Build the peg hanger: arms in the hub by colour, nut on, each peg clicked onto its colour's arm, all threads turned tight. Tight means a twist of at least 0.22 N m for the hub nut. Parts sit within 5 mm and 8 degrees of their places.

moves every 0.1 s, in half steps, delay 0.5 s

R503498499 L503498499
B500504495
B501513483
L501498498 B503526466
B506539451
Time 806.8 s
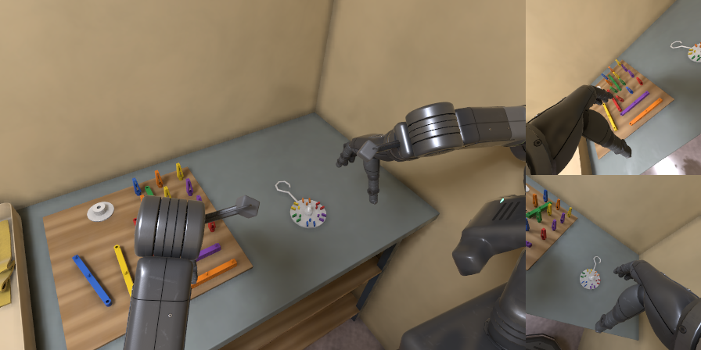C544 R553625378500600500461500592096t515488623i521606624m504606625r487607622l472604602e638593380 L469628336500600500539500408096t515512623i521394624m504394625r487393622l472396602e477623248

B508549439
B509554432
B509555430
B508553433
B507547440
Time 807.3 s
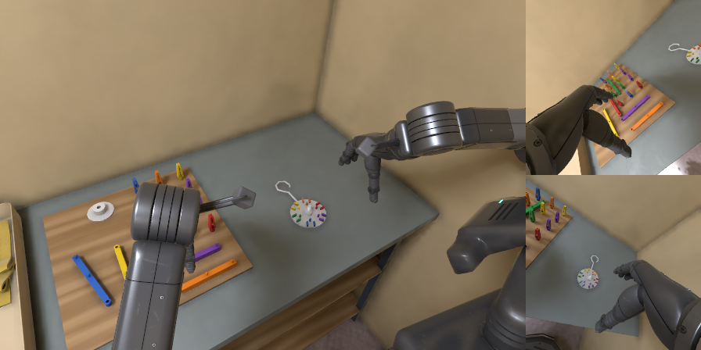C544 R554625380500600500467500594096t515488623i521606624m504606625r487607622l472604602e637593377 L467628342500600500533500406096t515512623i521394624m504394625r487393622l472396602e471623252

B505537452
B504524468
B502511485
hold
hold
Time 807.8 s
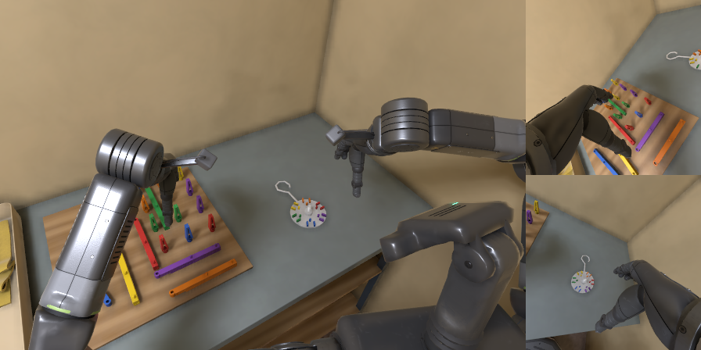C544 R550625384500600500490500599096t515488623i521606624m504606625r487607622l472604602e632593362 L457629368500600500510500401096t515512623i521394624m504394625r487393622l472396602e441623279

hold
hold
hold
hold
hold
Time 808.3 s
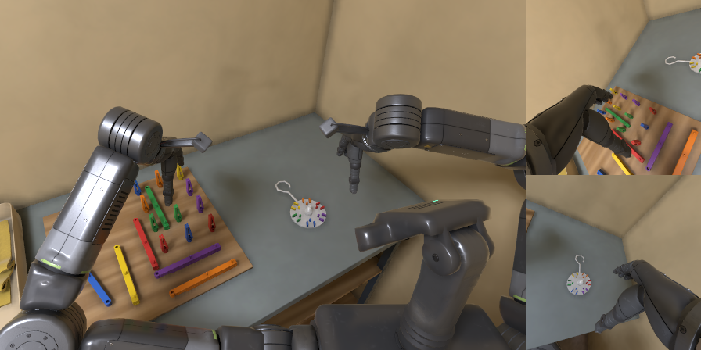C544 R551625387500600499498501600096t515488623i521606624m504606625r487607622l472604602e629593356 L456628378500600500502500400096t515512623i521394624m504394625r487393622l472396602e431622294

hold
hold
hold
hold
R502492496 L502492496
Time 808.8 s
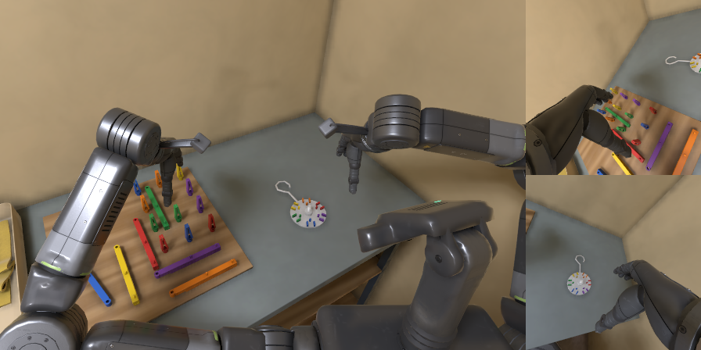C544 R550625386500600500498500600096t515488623i521606624m504606625r487607622l472604602e629593356 L456629378500600500502500400096t515512623i521394624m504394625r487393622l472396602e431623294

R503482495e497492501 L503482495e502482492
R503470493502500501500e496482500 L503468493502500501500e502464486
R503460493e497470496 L503458493e505448480
R503454493e494464493 L503452495e507438481
R502444496e494460490 L502444496e509430482
R501444498e492456489 L503444499e508430484
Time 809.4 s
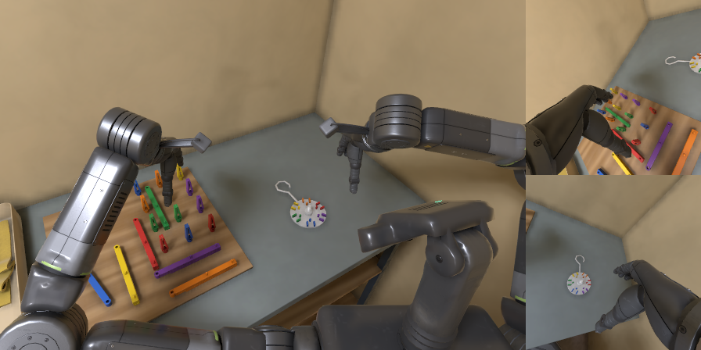C544 R550625386500600500498500600096t515488623i521606624m504606625r487607622l472604602e629593356 L456628378500600500502500400096t515512623i521394624m504394625r487393622l472396602e431622294

R503448499e494456488 L503446499e508434484
R503452499e496458489 L503450499e505438485
R503452499e496456489 L503452499e504440486
R503452499e496456489 L503452499e504440486
R503456499e496456489 L503454499e503444488
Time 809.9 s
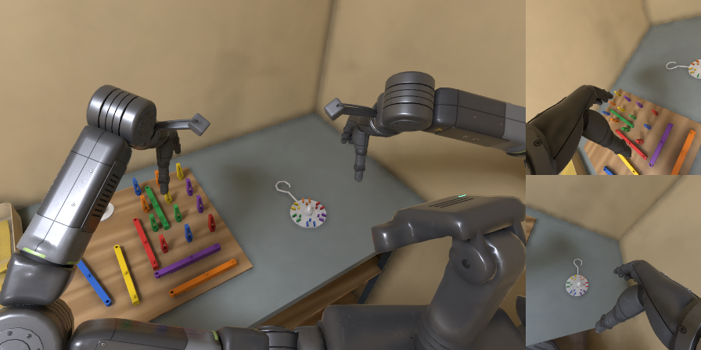C544 R550613385500600500498500600096t515488623i521606624m504606625r487607622l472604602e628586355 L456617377500600500502500400096t515512623i521394624m504394625r487393622l472396602e432609289

R503456499e496458489 L503452499e503444488
R503454499e496456489 L503454499e502446490
R502452501e495456491 L502452501e504444491
R502454501e495456491 L502454501e504444491
R502456501e496458494 L502454501e503446493
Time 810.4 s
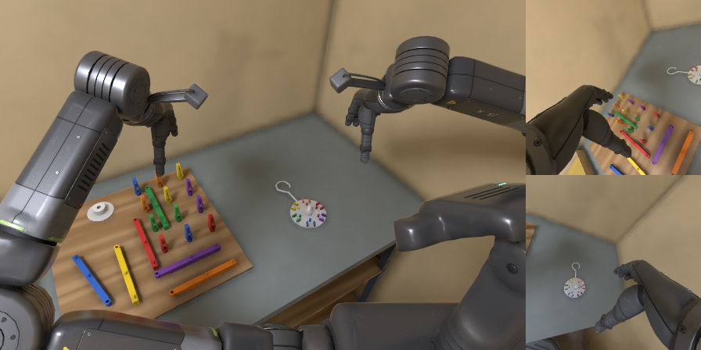C544 R550601385500600500498500600096t515488623i521606624m504606625r487607622l472604602e627575352 L456605377500600500502500400096t515512623i521394624m504394625r487393622l472396602e434593286

R504454500e497456492 L503454499e503446493
R504456500e496458494 L502454501e503448495
R504454502e496458494 L502454501e503448495
R502458501e495458496 L502456501e502450496
R502456501e495456496 L504454502e502450496
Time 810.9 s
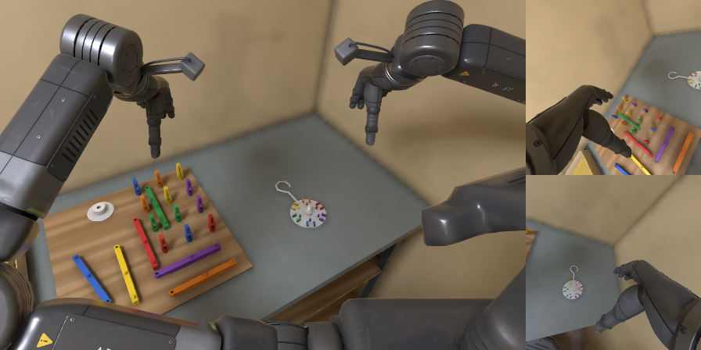C544 R550591385500600500498500600096t515488623i521606624m504606625r487607622l472604602e627565350 L456594377500600500502500400096t515512623i521394624m504394625r487393622l472396602e435579284

R502454501e495456496 L504454502e502448496
R504450502e495454496 L502450501e504446497
R502454501e495456497 L503454499e502450496
R503456499e495458497 L503454499e501452498
R503458499e496460500 L504456502e500454500
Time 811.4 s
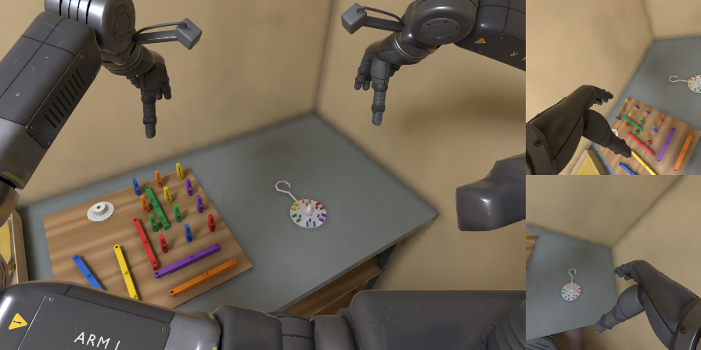C544 R550580386500600500498500600096t515488623i521606624m504606625r487607622l472604602e627555348 L456584377500600500502500400096t515512623i521394624m504394625r487393622l472396602e436566283

R504454502e496458500 L502454501e500454500
R504458502e497458501 L504458502e497456501
R502464501e498460504 L503466499e496460500
R503476499498500499500e498472504 L503476499498500499500e496472500
R503486499e496486503 L503486499
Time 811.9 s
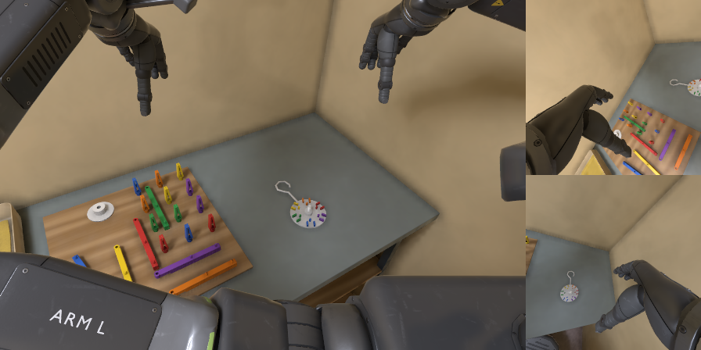C544 R550569386500600500498500600096t515488623i521606624m504606625r487607622l472604602e626544347 L456573377500600500502500400096t515512623i521394624m504394625r487393622l472396602e437553282

hold
hold
hold
hold
hold
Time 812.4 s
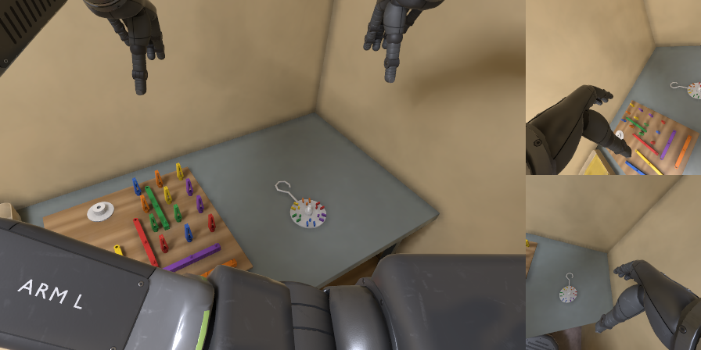C544 R550561386500600500498500600096t515488623i521606624m504606625r487607622l472604602e626535348 L456565378500600500502500400096t515512623i521394624m504394625r487393622l472396602e437543282

hold
R503498499 L499502497
L492516498499498502500
L484536497496494503500e484530501
L473558496493492501500e478544505
L467578495491490500500e471560504
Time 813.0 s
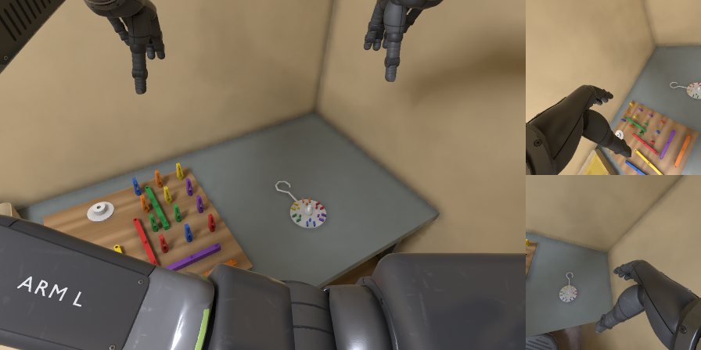C544 R550561386500600499498501600096t515488623i521606624m504606625r487607622l472604602e626535348 L456565378500600499502499400096t515512623i521394624m504394625r487393622l472396602e437542283

L463598494490488502500e470574503
L465612490491488505500e469588501
L467626486490486506500e471602501
L473634483491484505500e475610497
L481638480491484505500e481620498
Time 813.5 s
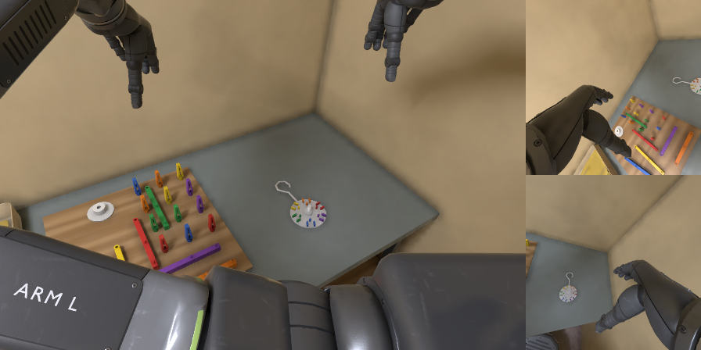C544 R550561386500600499498501600096t515488623i521606624m504606625r487607622l472604602e626535348 L452574377500600496506496400096t515512623i521394624m504394625r487393622l472396602e434547283

L492640479496484505500e489628495
L502636477497484505500e499632488
L514630476500482504500e510634485
L525618476503482504500e519632483
L532608475505482503500e529628481
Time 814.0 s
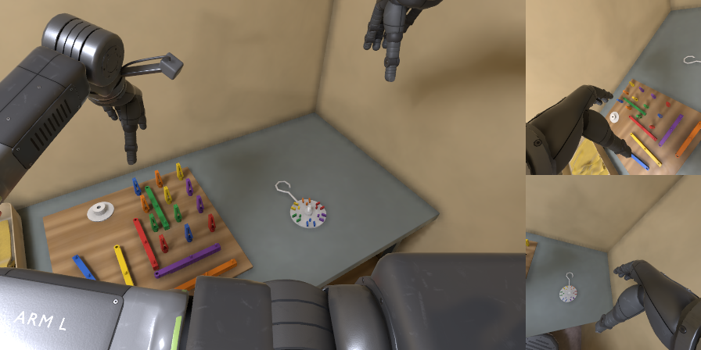C544 R550561386500600499498501600096t515488623i521606624m504606625r487607622l472604602e626535348 L443603374498599489518489402096t515512623i521394624m504394625r487393622l472396602e427568283

L538592476508482502500e537618478
L542576478509482500500e542608476
L541564480510482498500e544596477
L540552481510482498500e544582477
L535538483510484498500e543568480
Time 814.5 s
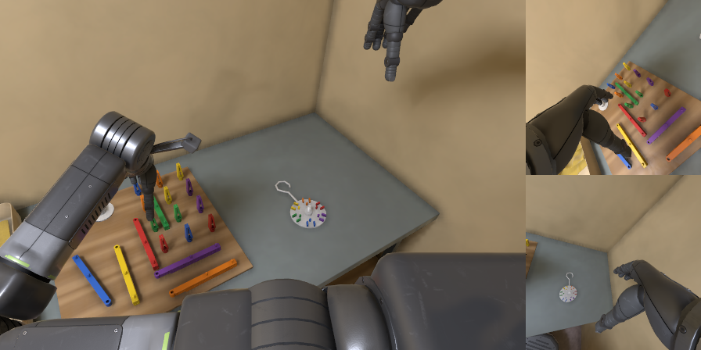C544 R550561386500600499498501600096t515488623i521606624m504606625r487607622l472604602e626534348 L445635369497599488532489406096t515512623i521394624m504394625r487393622l472396602e428599280

L531526486509486500500e539554483
L523518489507488499500e531542486
L517510493504492500500e521528492
L511504496503496499500
hold
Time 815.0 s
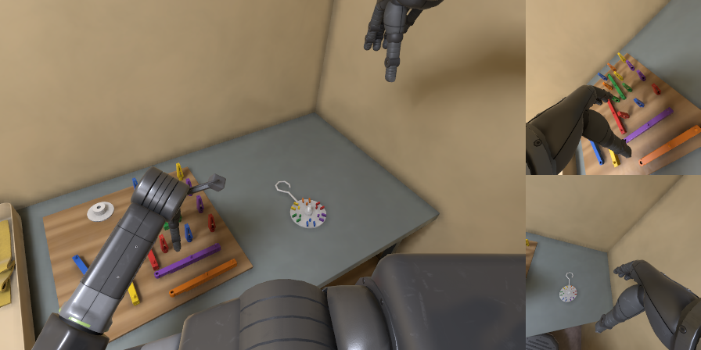C544 R550561386501600499498501600096t515488623i521606624m504606625r487607622l472604602e626535348 L454652364499600495546496411096t515512623i521394624m504394625r487393622l472396602e437625275

hold
hold
hold
hold
L503496499
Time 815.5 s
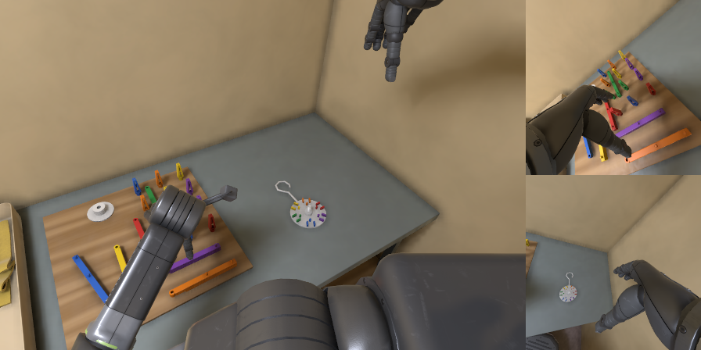C544 R550561386500600499498501600096t515488623i521606624m504606625r487607622l472604602e626535348 L458656363500600500552500415096t515512623i521394624m504394625r487393622l472396602e444634272

hold
hold
L503496499
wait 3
Li501500500r500505501
Lm501500500r500528499l501515506
Li502500500m502500500r501560478l505546502
Lr502559452l507563478
Lr504534447l506547454
Lr502508466l504519457
Ll500500479
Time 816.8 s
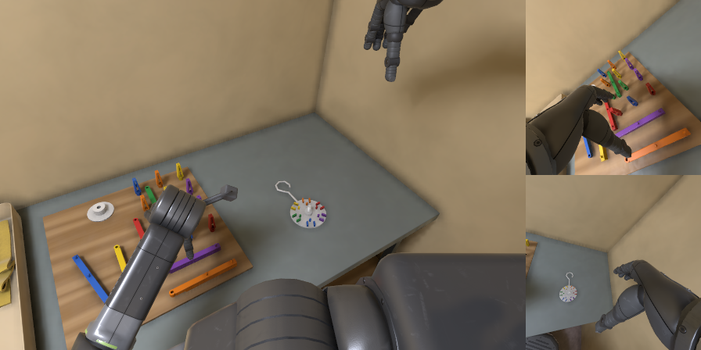C544 R550561386500600499498501600096t515488623i521606624m504606625r487607622l472604602e626535348 L459656363500600500552500415096t515512623i522395624m504394625r487396622l472396602e444634272

Ll500498495
L503500499t500496501i501507501m500504500l500500497
L501504498t500490501i501513501m500510500
L499518497t500489501i500514501m500512500
L499538497t500487500i500512500m500512500
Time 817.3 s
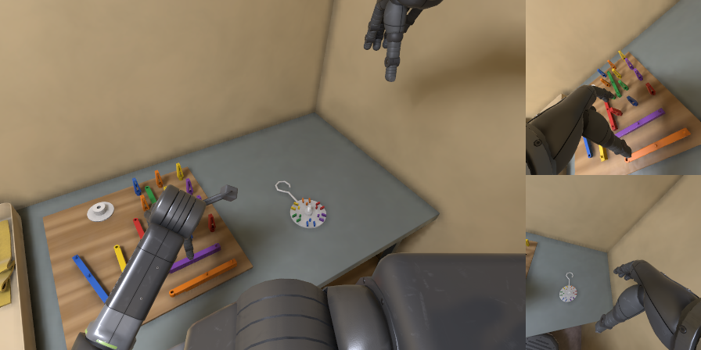C544 R550561386500600499498501600096t515488623i521606624m504606625r487607622l472604602e626535348 L459656362500600500552500415096t515512623i523394624m506394625r490460568l479462564e444634272

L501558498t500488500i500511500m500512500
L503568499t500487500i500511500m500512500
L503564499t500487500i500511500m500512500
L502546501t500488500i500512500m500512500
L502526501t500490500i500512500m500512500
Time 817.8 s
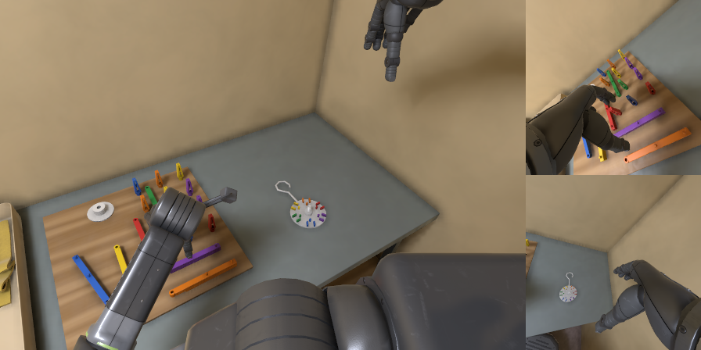C544 R550561386500600499498501600096t515488623i521606624m504606625r487607622l472604602e626535348 L458658362500600500552500415080t515502624i524408626m506405625r490460566l478461559e445634272

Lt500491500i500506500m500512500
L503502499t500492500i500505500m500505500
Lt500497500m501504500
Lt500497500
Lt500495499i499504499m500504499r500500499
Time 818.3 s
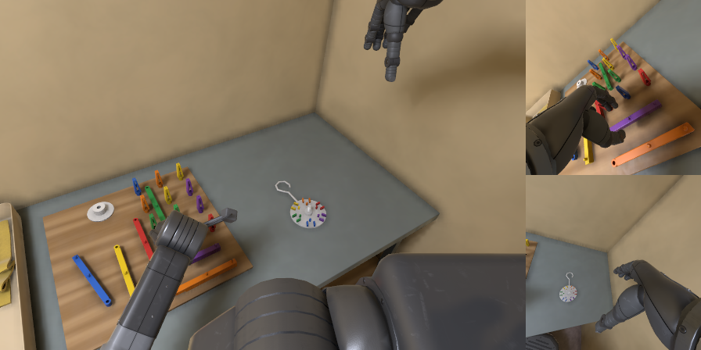C544 R550561386500600499498501600096t515488623i521606624m504606625r487607622l472604602e626535348 L458672362500600500552500415043t515483624i524426626m506423625r490460566l478461559e449639267

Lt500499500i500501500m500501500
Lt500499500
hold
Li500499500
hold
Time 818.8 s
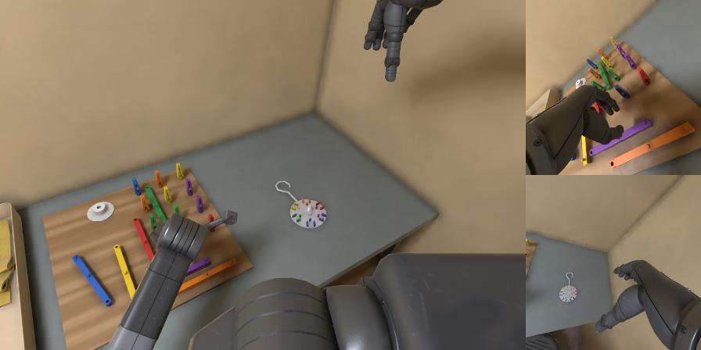C544 R550561386500600499498501600096t515488623i521606624m504606625r487607622l472604602e626535348 L458673362500600500552500415027t515475624i524433626m507433625r490460566l478461559e450639266

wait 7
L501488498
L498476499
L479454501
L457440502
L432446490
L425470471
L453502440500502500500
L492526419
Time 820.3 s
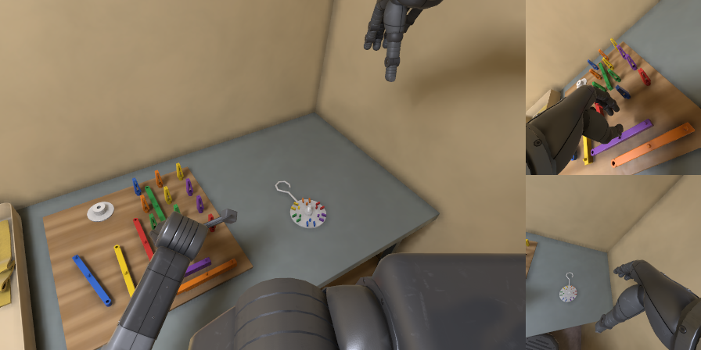C544 R550561386500600499498501600096t515488623i521606624m504606625r487607622l472604602e626535348 L458671362500600500552500415024t515473624i524433626m507433625r490460566l478461559e449639267

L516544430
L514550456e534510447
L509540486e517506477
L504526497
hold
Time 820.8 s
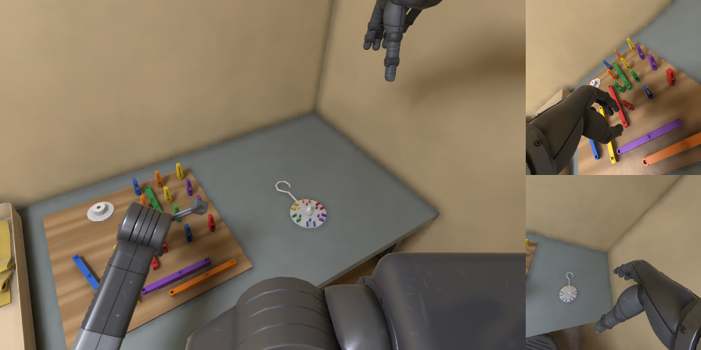C544 R550561386500600499498501600096t515488623i521606624m504606625r487607622l472604602e626535348 L444663358500600500552500414024t515473624i524433626m507433625r490460566l478461559e446633261

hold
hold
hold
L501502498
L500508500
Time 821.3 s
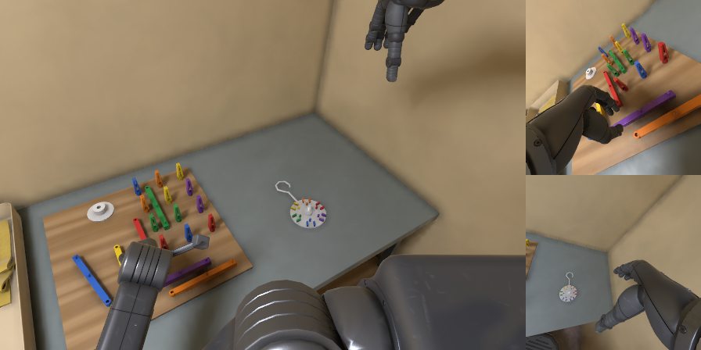C544 R550561386500600499498501600096t515488623i521606624m504606625r487607622l472604602e626535348 L446672348500600500551500414024t515473624i524433626m507433625r490460566l478461559e453635249

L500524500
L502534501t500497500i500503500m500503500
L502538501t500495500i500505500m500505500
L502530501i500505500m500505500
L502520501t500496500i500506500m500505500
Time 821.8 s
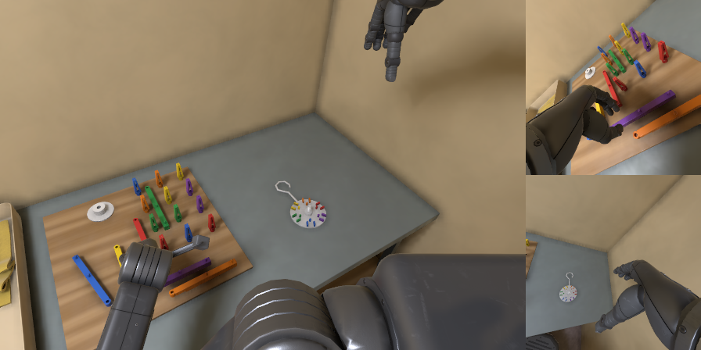C544 R550561386500600499498501600096t515488623i521606624m504606625r487607622l472604602e626535348 L446673348500600500551500414024t515473624i524433626m507433625r490460566l478461559e453635248

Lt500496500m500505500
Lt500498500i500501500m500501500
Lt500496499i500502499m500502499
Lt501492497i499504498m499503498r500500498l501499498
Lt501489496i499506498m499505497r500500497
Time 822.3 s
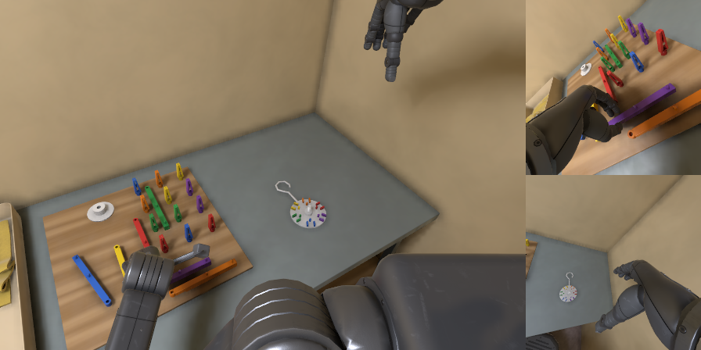C544 R550561386500600499498501600096t515488623i521606624m504606625r487607622l472604602e626535348 L446680348500600500551500414016t515469624i524438626m507438625r490460566l478461559e455637248

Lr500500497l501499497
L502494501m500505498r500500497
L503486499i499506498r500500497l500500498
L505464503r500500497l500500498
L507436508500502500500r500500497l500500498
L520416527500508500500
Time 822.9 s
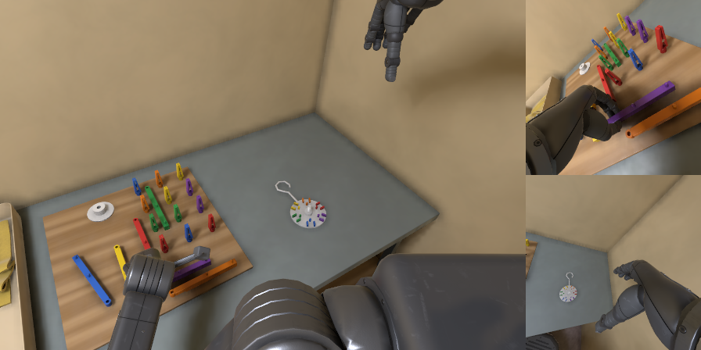C544 R550561386500600499498501600096t515488623i521606624m504606625r487607622l472604602e626535348 L446681348500600500551500414010t515466624i524441625m506441625r490460564l479460558e456638248

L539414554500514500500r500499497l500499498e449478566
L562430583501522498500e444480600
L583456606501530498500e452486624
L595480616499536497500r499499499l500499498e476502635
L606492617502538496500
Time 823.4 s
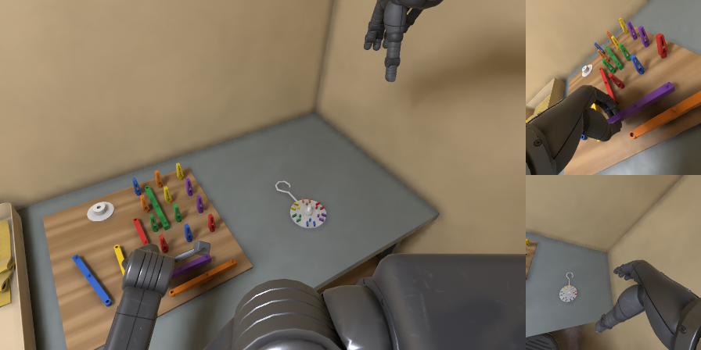C544 R550561386500600499498501600096t515488623i521606624m504606625r487607622l472604602e626535348 L447676348500600500551500414010t515466624i524441625m506441625r490460560l479460554e454636249

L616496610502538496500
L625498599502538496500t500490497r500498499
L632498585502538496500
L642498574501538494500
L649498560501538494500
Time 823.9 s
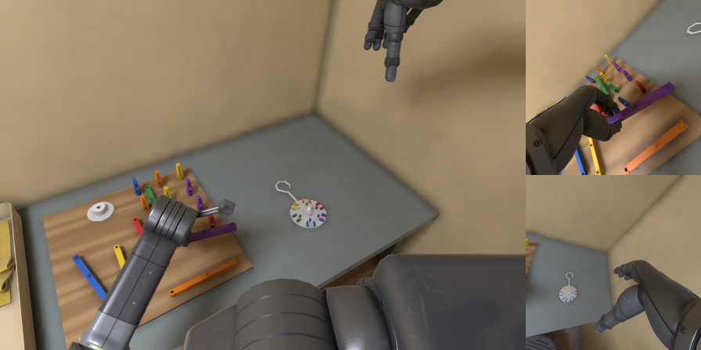C544 R550561386501600499498501600096t515488623i521606624m504606625r487607622l472604602e626535348 L462662368501600500533500406010t515466624i524441625m506441625r490459557l478459552e443633273

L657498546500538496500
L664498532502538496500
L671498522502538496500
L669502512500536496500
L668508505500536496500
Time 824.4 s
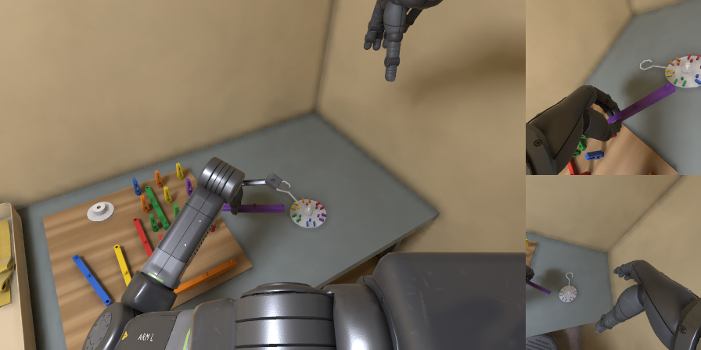C544 R550561387501600499498501600096t515488623i521606624m504606625r487607622l472604602e626535348 L491662391503600499503499400010t515466624i524441625m506441625r490457556l478458551e453640302

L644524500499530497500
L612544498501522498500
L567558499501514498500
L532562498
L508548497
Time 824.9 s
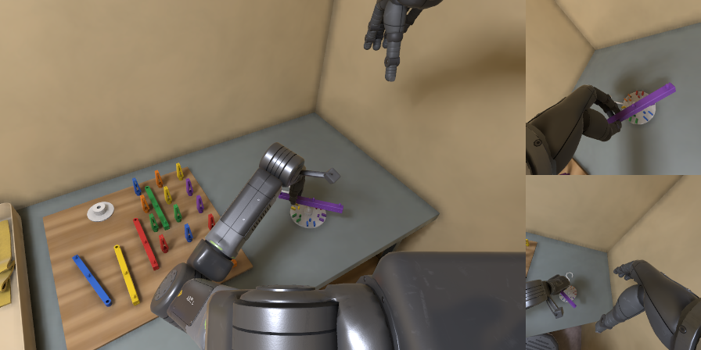C544 R550561387501600499498501600096t515488623i521606624m504606625r487607622l472604602e626534348 L530662399506600497472499404010t515466624i524441625m506441625r490457556l478458551e473644322

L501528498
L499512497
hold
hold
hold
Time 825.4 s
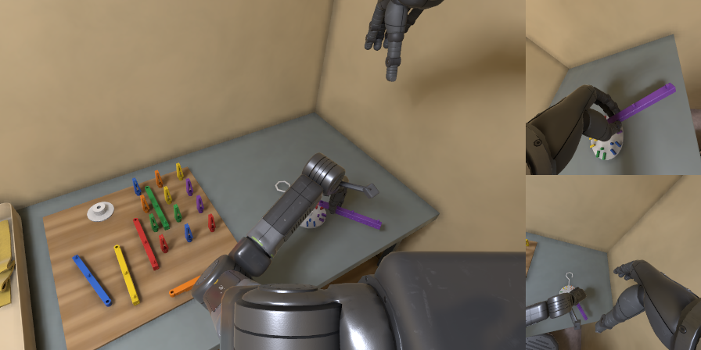C544 R550561387500600499498501600096t515488623i521606624m504606625r487607622l472604602e626534348 L554673399506600495455499411010t515466624i524441625m506441625r490457556l478458551e487647326

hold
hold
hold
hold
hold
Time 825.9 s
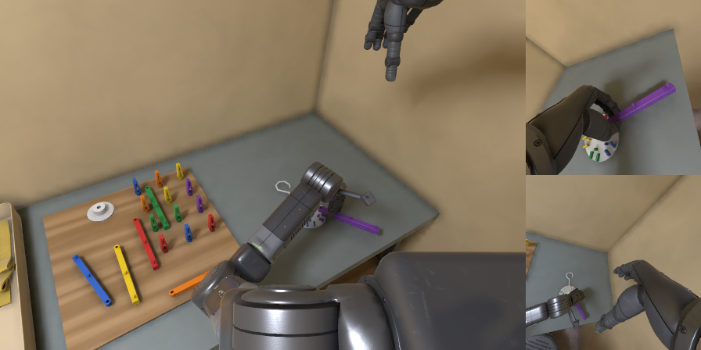C544 R550561387500600499498501600096t515488623i521606624m504606625r487607622l472604602e626534348 L554677399507600496456499410010t515466624i524441625m506441625r490457556l478458551e487648324

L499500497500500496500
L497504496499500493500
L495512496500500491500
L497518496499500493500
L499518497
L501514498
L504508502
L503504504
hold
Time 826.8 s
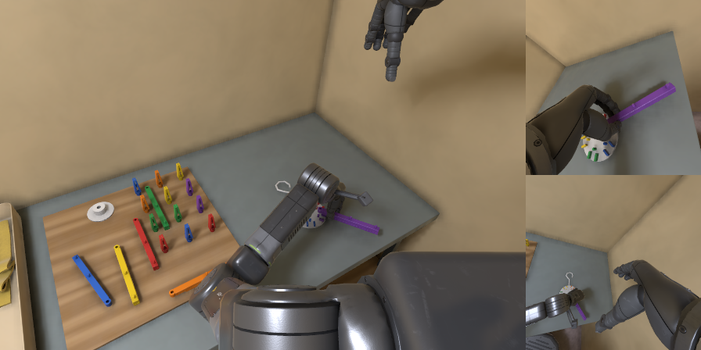C544 R550561386500600499498501600096t515488623i521606624m504606625r487607622l472604602e626534348 L553678399510599495455500410010t515466624i524441625m506441625r490457556l478458551e486649323

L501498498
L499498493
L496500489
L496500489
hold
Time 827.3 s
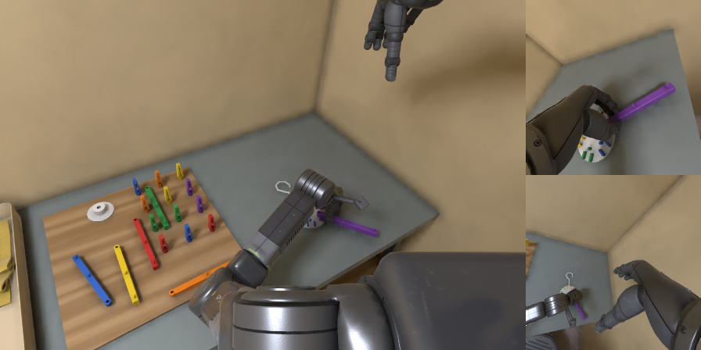C544 R550561386500600499498501600096t515488623i521606624m504606625r487607622l472604602e626534348 L553682399512599495456501410010t515466624i524441625m506441625r490457556l478458551e486650321

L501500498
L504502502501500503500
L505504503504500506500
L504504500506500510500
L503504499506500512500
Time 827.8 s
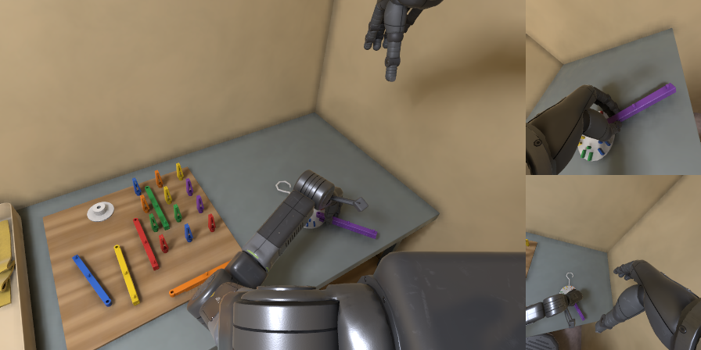C544 R550561386500600499498501600096t515488623i521606624m504606625r487607622l472604602e626534348 L553682398512599495455501410010t515466624i524441625m506441625r490457556l478458551e486650320

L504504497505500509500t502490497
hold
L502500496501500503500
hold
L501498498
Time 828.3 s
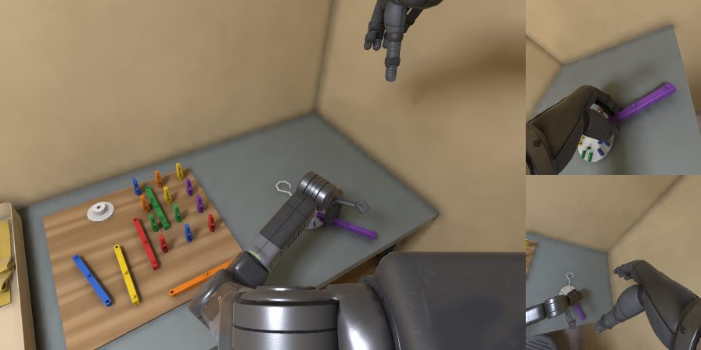C544 R550561387500600499498501600096t515488623i521606624m504606625r487607622l472604602e626534348 L553683398509600497456501410010t515466624i524441625m506441625r490457556l478458551e487650321

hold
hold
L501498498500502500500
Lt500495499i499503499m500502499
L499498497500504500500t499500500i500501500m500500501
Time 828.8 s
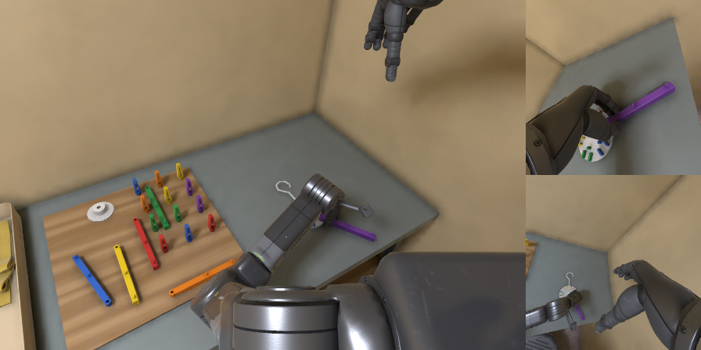C544 R550561386500600499498501600096t515488623i521606624m504606625r487607622l472604602e626534348 L553684398504600499455501410010t515466624i524441625m506441625r490457556l478458551e487650321

Lt500501500i500499500m500499500
Lt500501500i500498500m500498500
L501494498t500502500i500497500m500497500
L501486498t500503500i500497500m500497500
L499464497502498501500t500504500i500495500m500495500r500501501l500501501
L493436497502494501500r500501502
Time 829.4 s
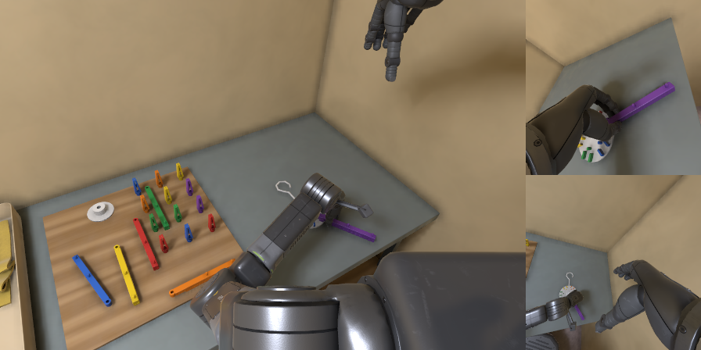C544 R550561386500600499498501600096t515488623i521606624m504606625r487607622l472604602e626534348 L553684398504600498454501411011t515467624i524441625m506441625r490457556l478458551e487650321

L474414490500484500500t500502500i500497500r500502506l501502505
L444404482500468500500r500501504l501501504
L408420470500450500500r500501507l501502504
L378444459499432502500l500501505
L359474453499420502500t500501500r500501504
